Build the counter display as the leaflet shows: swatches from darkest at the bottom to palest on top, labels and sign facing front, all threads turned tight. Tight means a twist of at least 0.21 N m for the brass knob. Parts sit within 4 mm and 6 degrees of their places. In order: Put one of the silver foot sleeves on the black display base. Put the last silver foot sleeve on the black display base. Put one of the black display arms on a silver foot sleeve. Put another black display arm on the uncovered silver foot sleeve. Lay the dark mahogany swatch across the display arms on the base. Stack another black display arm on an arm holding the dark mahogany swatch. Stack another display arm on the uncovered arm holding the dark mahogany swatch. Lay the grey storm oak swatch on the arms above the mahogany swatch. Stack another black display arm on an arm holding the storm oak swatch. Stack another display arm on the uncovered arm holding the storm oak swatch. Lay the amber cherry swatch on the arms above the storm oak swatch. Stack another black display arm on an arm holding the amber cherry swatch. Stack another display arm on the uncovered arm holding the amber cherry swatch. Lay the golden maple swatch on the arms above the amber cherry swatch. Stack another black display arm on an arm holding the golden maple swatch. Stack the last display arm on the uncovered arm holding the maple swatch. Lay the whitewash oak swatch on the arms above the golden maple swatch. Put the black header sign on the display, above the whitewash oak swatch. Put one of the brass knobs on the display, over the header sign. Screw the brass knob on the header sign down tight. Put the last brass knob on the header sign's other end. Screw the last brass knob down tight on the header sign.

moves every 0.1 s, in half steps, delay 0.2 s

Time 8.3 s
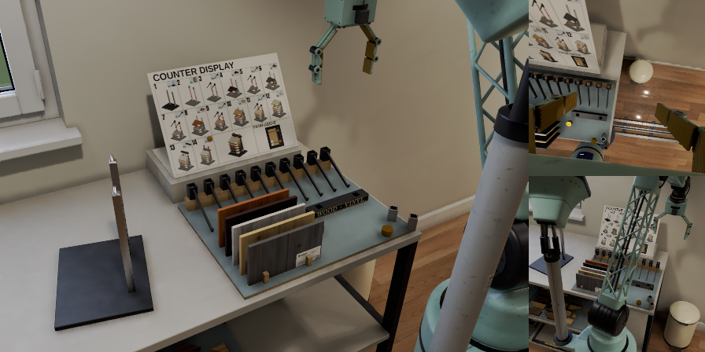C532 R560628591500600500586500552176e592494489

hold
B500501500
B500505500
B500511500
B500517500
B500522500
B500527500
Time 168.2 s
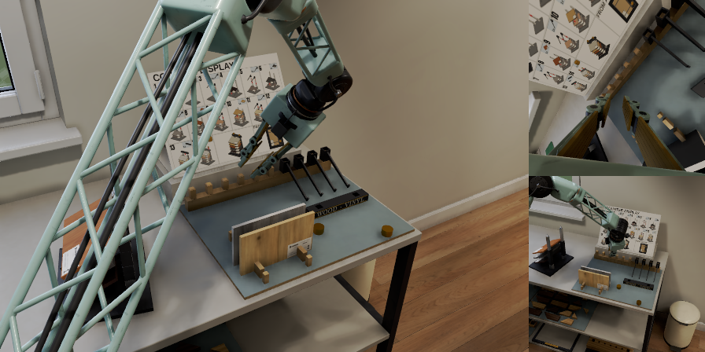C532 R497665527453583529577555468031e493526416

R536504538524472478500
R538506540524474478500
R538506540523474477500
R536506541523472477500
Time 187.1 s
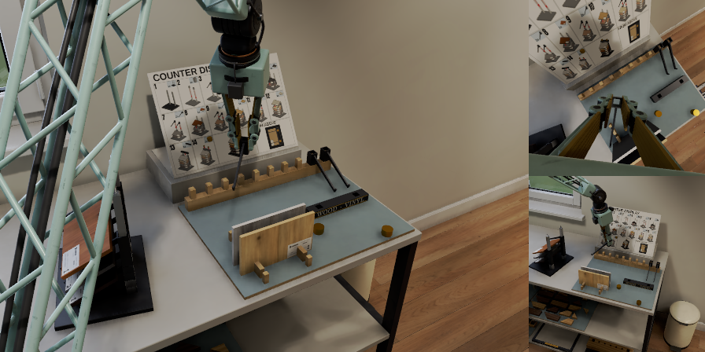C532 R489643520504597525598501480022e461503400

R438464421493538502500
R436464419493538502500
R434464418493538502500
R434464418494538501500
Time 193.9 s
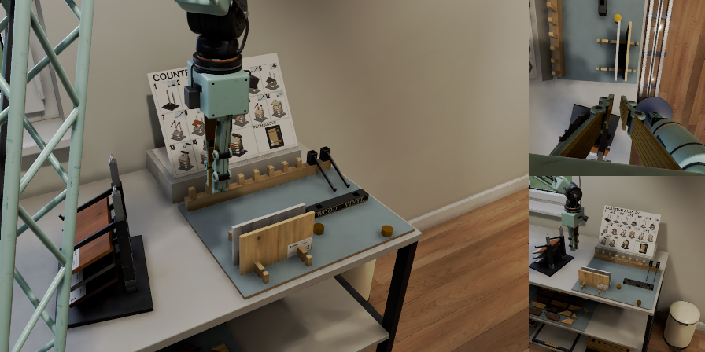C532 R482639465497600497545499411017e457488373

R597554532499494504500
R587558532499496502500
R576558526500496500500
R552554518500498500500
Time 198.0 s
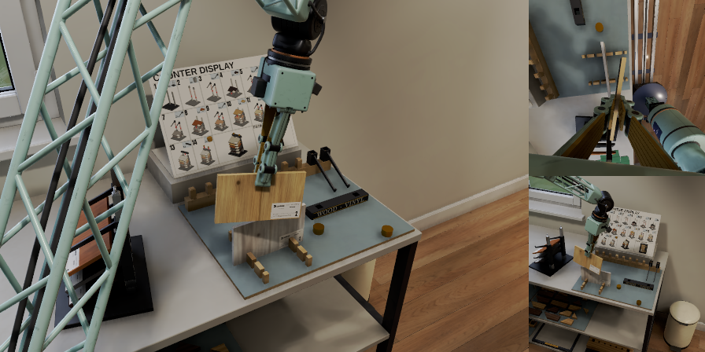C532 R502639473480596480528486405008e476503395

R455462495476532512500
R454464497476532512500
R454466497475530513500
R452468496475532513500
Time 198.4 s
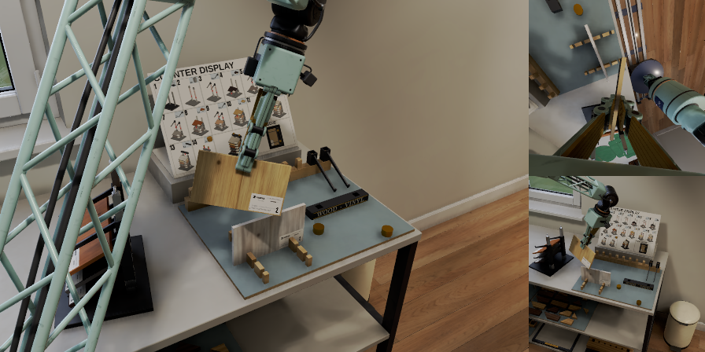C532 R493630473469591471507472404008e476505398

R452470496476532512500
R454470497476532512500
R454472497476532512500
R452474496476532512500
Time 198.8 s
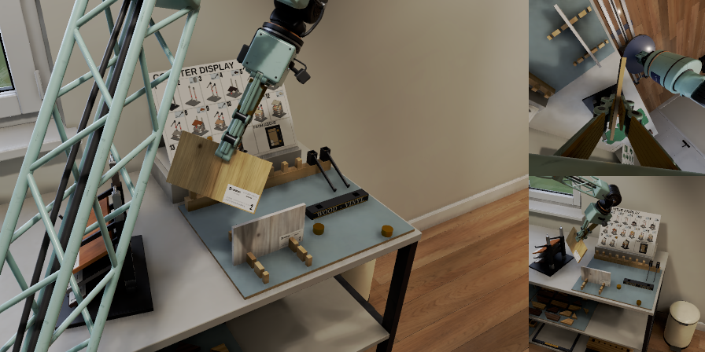C532 R483623472456583465489456411008e477508401

R451474495476532512500
R451474495476532512500
R451474495476532512500
R449476493476530512500
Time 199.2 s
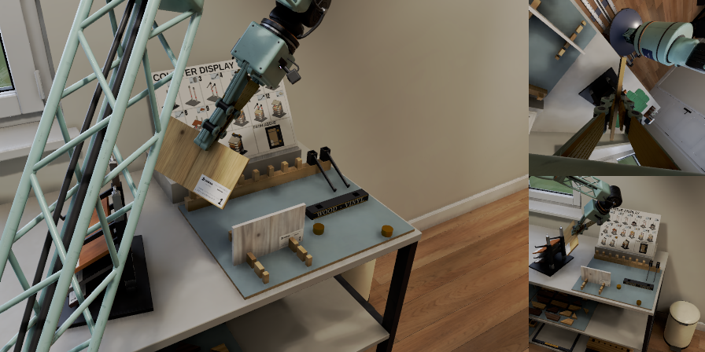C532 R473618471443574464473442423008e478509402

R447476494476530512500
R444480494476532512500
R441482492476532512500
R437486489476532512500
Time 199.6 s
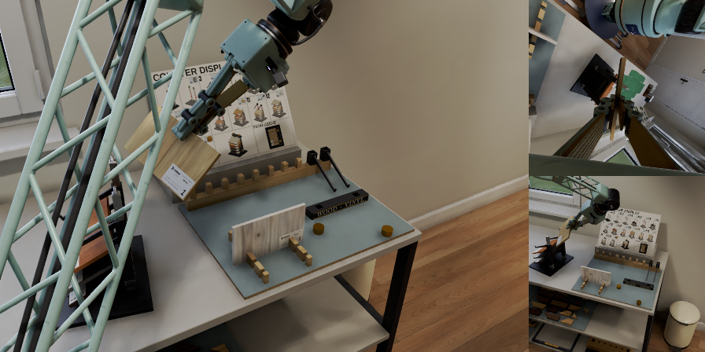C532 R463612470431564467462428441008e478508401

R435490489477532510500
R431496487477532510500
R427504483477532510500
R419520477481526508500
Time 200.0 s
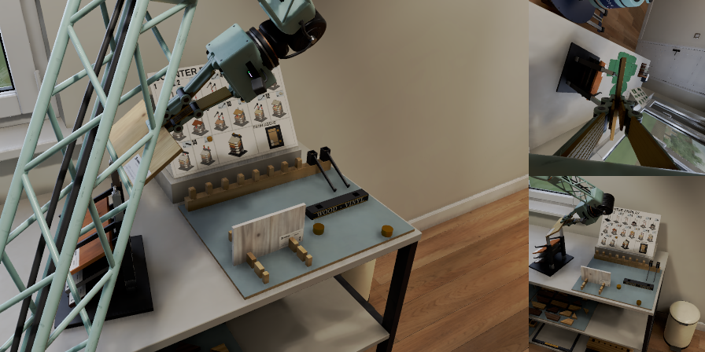C532 R450610469420554474457418463008e477505397

R414536473483520505500
R413554472490512503500
R420568473
R434584477
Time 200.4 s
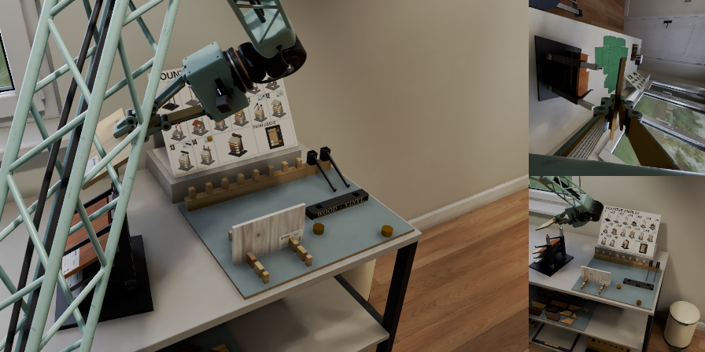C532 R433613464412546484457411484008e472501393

R454598484
R478600493
R498592499
R509574502
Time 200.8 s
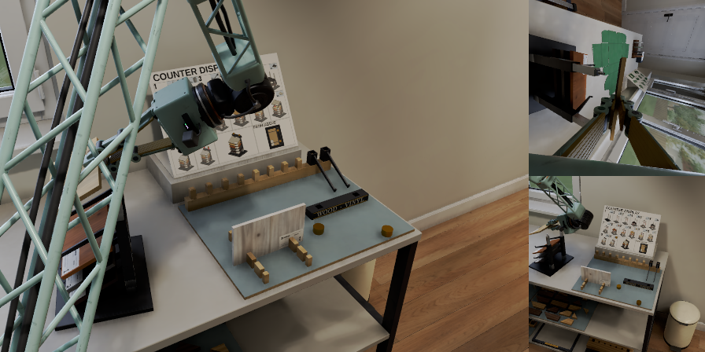C532 R419630460412544485458411486008e469504399

R509554502
R507532501
R504518501
R502508501
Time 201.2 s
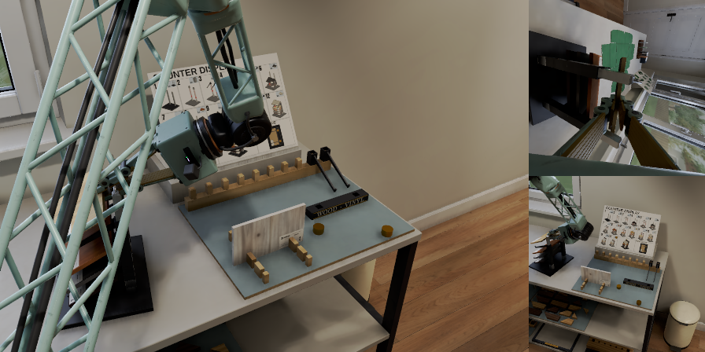C532 R419646460411544484458410486008e472512409

hold
hold
hold
R503508500499500502500
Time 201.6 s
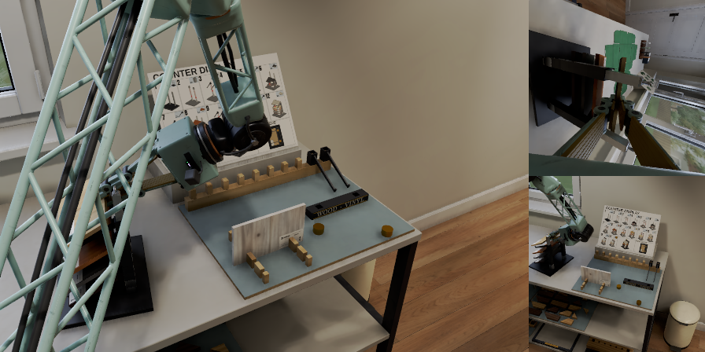C532 R420648460412545484457411486008e472513410

R504518498498500503500
R503524500
R500522500499500504500
R500520500
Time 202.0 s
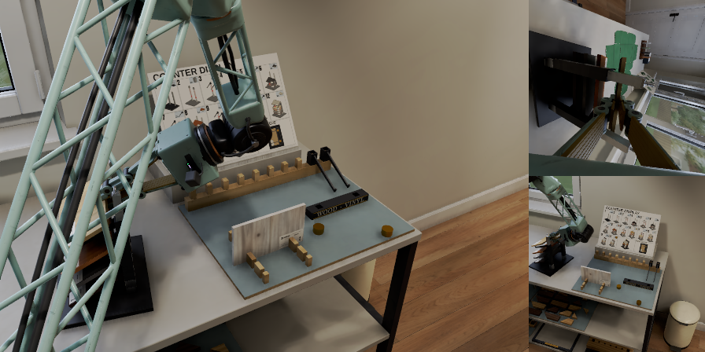C532 R420650460412545484457411486008e473514411

R498516499
hold
R498502499
hold
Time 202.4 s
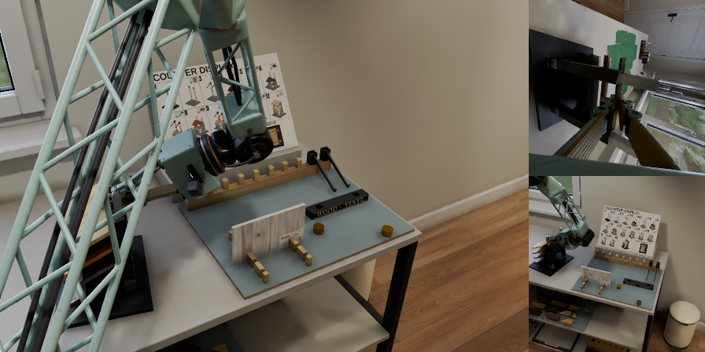C532 R420654460411543484459410486008e475518415

R500502500500500500500
R500502500500500500510
R500502500500500500509
hold
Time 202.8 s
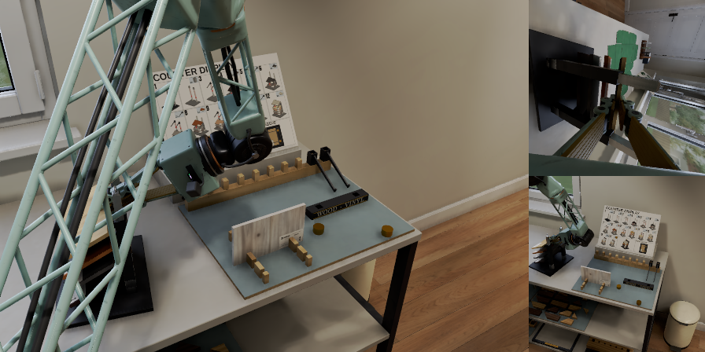C532 R420655460411544484458410486008e474518415

hold
hold
hold
R522490504
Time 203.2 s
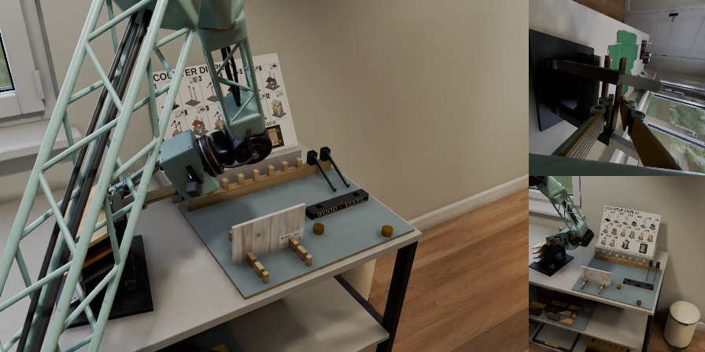C532 R420655460411543484458410486018e474518415

R541480509
R553478513507500501500
R546484519516498500500
R552490528525496497500
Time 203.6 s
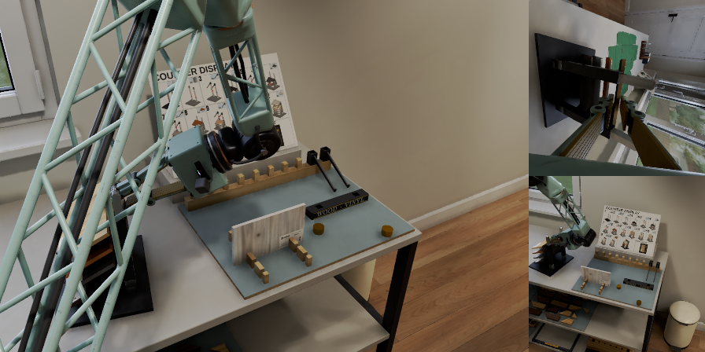C532 R426652461411544485458410486018e477517414

R558494540535492494500
R560500547538490494500
R559504548541488494500
R554506548541488494500
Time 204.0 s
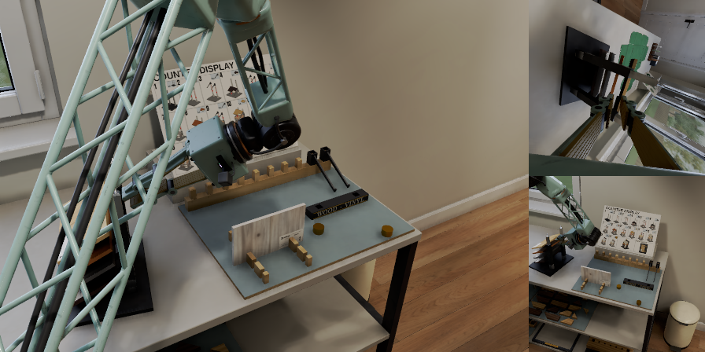C532 R437650468413548490457416467018e481516410

R553506546542486492500
R550506547540486491500
R548506545539484490503
R547508544539484490500
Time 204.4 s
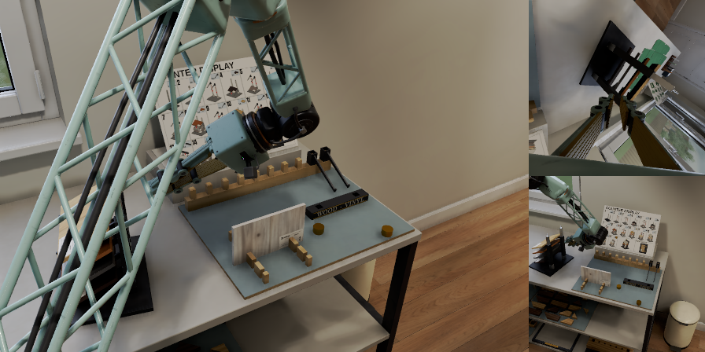C532 R449651477416554496459432440018e485517410

R545508543539482490500
R544508542539482490500
R542508543539482490500
R544508542539480490500
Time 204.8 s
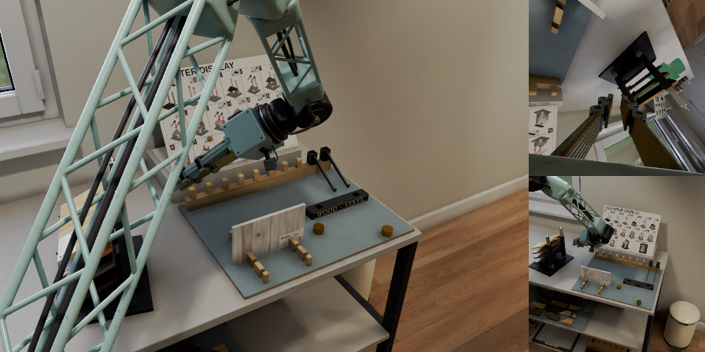C532 R458653486420560500464453419021e488519410

R542508540537480488500
R540506539537480488503
R540508539535480487500
R540508539535478487500
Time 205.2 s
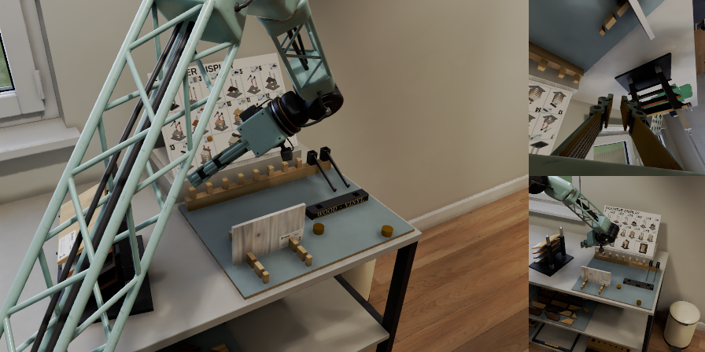C532 R468654494424565505476479405021e491521411

R539508538535478487500
R539506538534478486500
R540506539534478486500
R539506538534476486500
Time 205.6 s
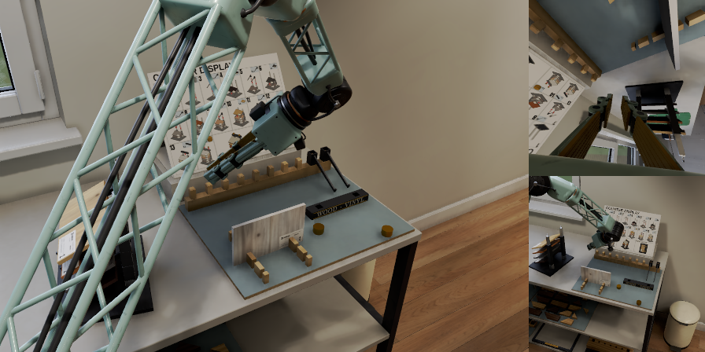C532 R476656502429570509492505400024e493523413

R539508538534476486503
R539508538532476485500
R540508539532476485504
R539506538532476485500
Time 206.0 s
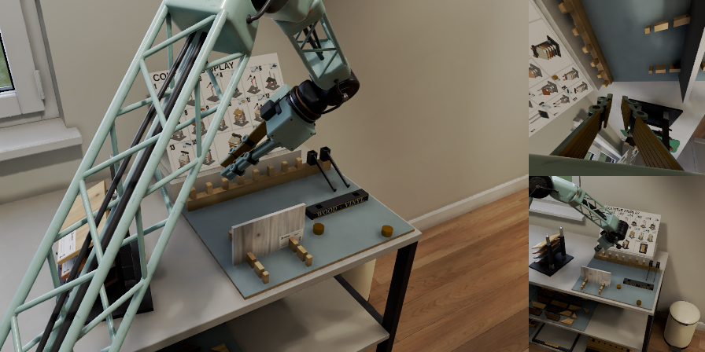C532 R484657510434574513512528405026e495525414

R539506538531474483500
R539508538531474483500
R539508538531474483500
R540506536531474483500
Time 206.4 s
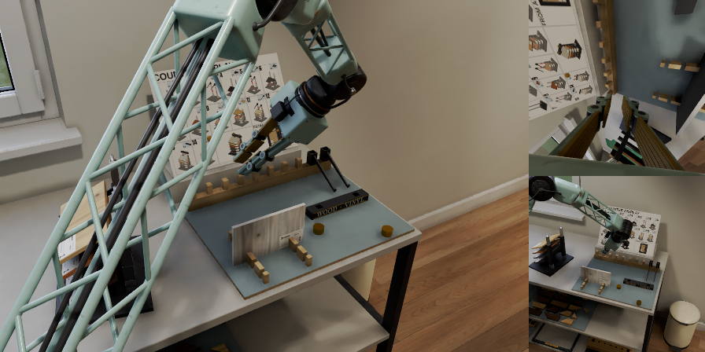C532 R493658518439577517534545417028e497528416

R539506538529474482500
R540506539529474482500
R540508539528474481503
R540508539528474481500
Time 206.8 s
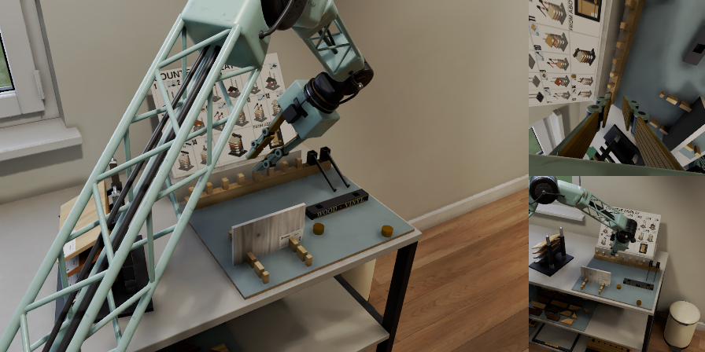C532 R501660526444580521554555437028e499531418

R540508539529472479500
R542506540529472479500
R542506540526472480500
R542508540526474480500
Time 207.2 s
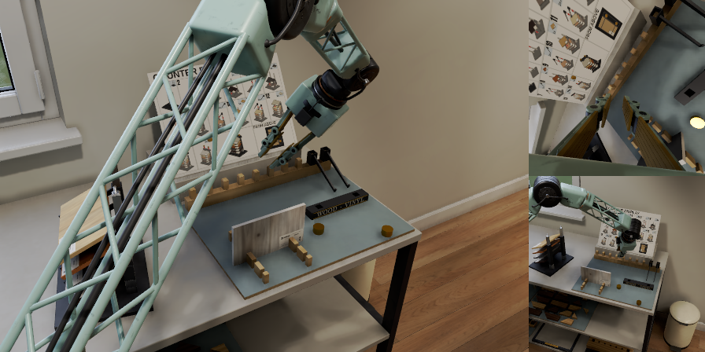C532 R510661533450583526573556461031e501535421

R542510540526474480500
R544506542526472480500
R547508547526472477500
R549510548526472477500
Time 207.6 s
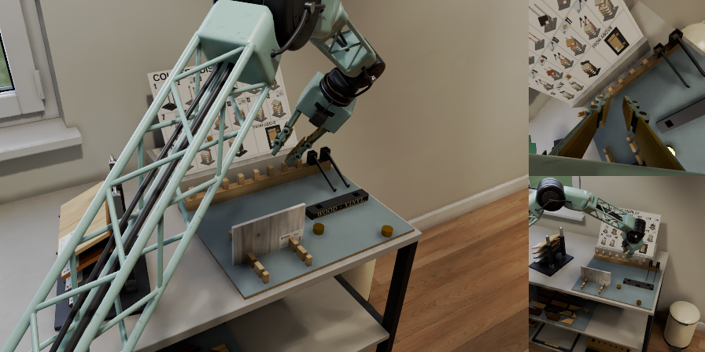C532 R519662542456584530586550488031e503540423

R550510547526472477500
R550512547523474477500
R549514551524474476500
R549514554524472476500
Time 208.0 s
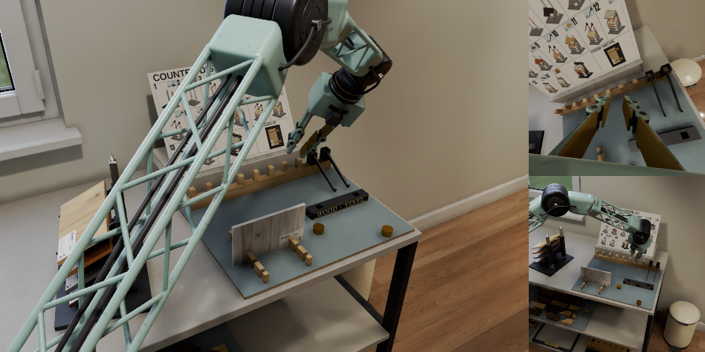C532 R529664551462585535592536515031e506546427

R551518555523472474500
R548520555521476476500
R541522555520478478500
R531528547518482481500
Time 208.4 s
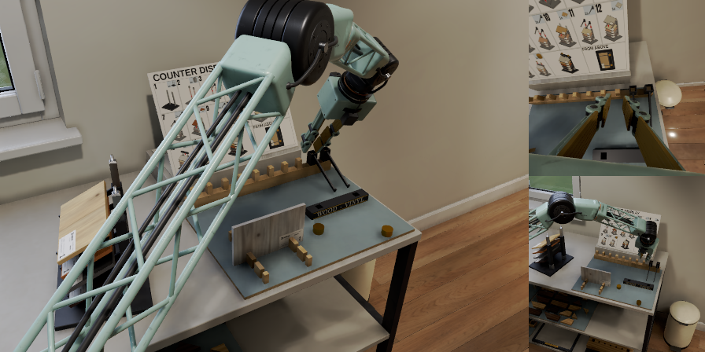C532 R540667562468586539591516538031e510555432

R518530539514486485500
R504524524509492492500
R499516514
R496508505
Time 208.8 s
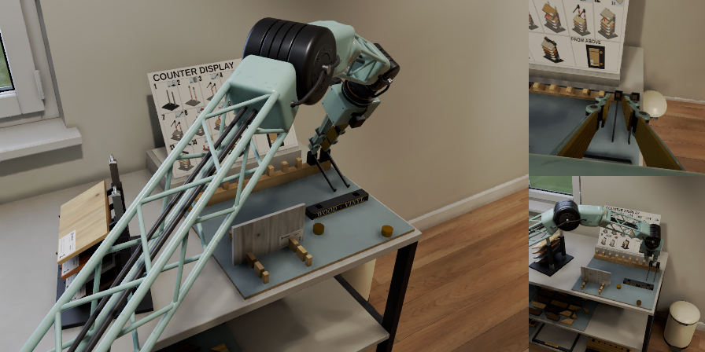C532 R546673571472586543586502552031e512565436

R499504502
hold
hold
R494514508501502498500
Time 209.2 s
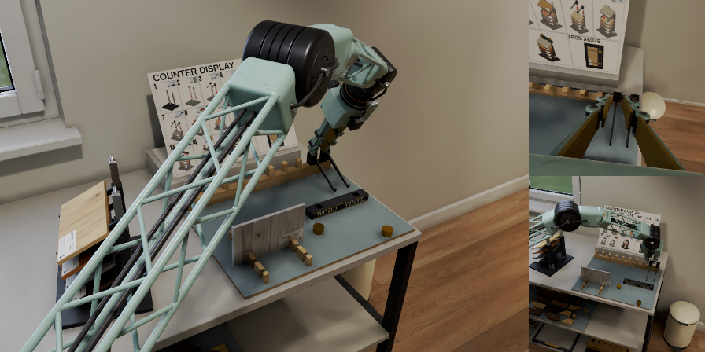C532 R545674572473585544586501552031e512566437

R490528515
R487540520
R490538520500502500500
R490528515
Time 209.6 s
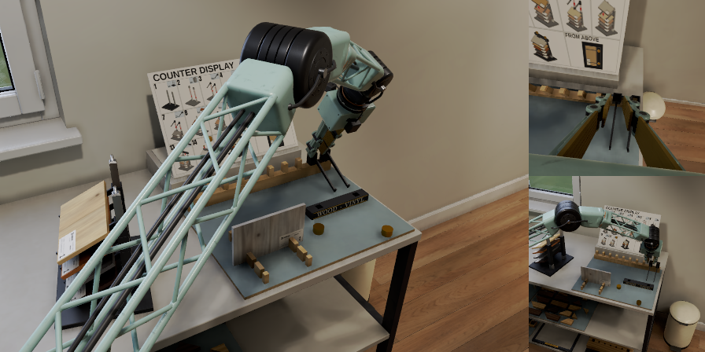C532 R544678574473585545586500551031e511567438

R491520511
hold
hold
R500498500
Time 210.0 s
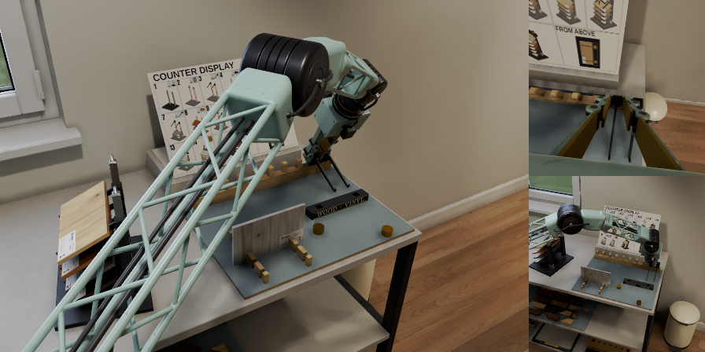C532 R542684577474585545586500550031e511572441

R502500501500500500479
hold
R500500500
hold
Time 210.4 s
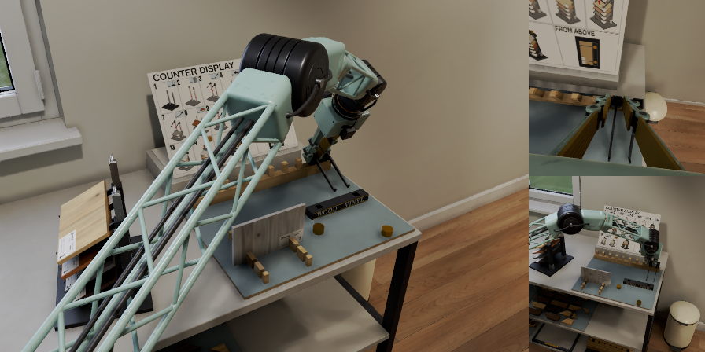C532 R542684577474585545586500550031e511573441

hold
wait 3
R500480500
R500458500
R500434500500502500500
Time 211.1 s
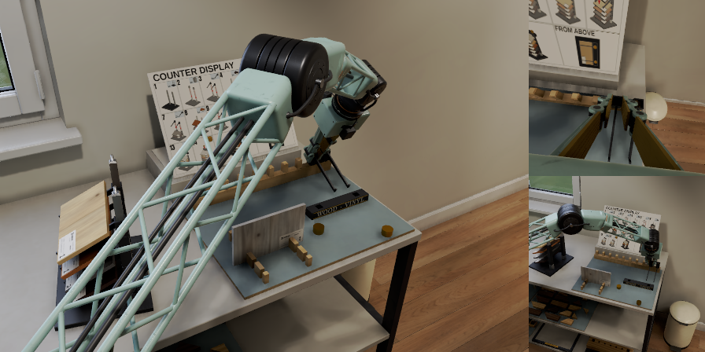C532 R542684577474585545586500550022e511573441

R495428496498506499500
R480420484493512502500
R462416468486520505500
R443424453481524505500
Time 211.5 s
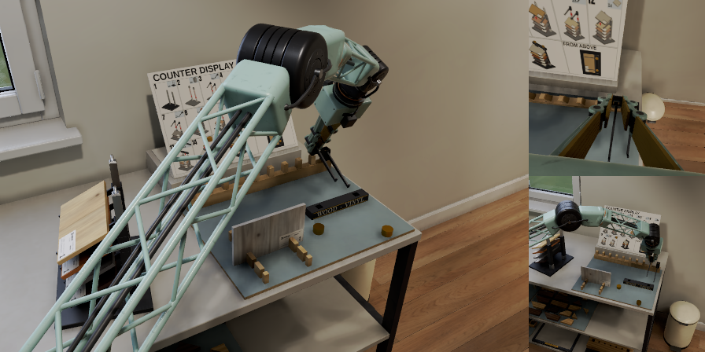C532 R542673577474585545587500549022e509567439

R433436443476526504500
R427448438474528505500
R425456436471530505500
R427462438471530505500
